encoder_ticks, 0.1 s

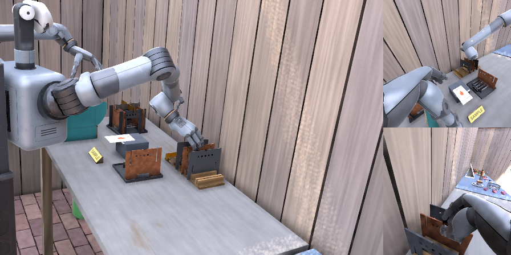R joints 111 59 -126 94 -109 85 -11, 593 -340 137, 47 -24 -85, -27 -96 13, 13, tips 17 32 123, 25 61 125, 6 62 125, -14 61 121. L joints -31 106 56 132 133 -53 21, 419 164 331, -21 -41 -89, -86 51 -4, 96, tips 17 13 122, 29 -106 123, 6 -107 125, -18 -107 121. Torso joints 658. Camera -645 -1295 751, 74 59 -33, 65 -75 10
3309,2723,614,3117,811,3017,1921,13,17,32,123,25,61,125,6,62,125,-14,61,121,1701,3251,2690,3545,3562,1448,2284,96,17,13,122,29,-106,123,6,-107,125,-18,-107,121,658

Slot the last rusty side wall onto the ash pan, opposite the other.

3290,2712,614,3105,803,3005,1931,4,17,36,123,24,56,125,6,56,125,-13,56,121,1701,3250,2691,3546,3561,1447,2284,96,17,13,122,29,-106,124,6,-107,125,-18,-107,121,658
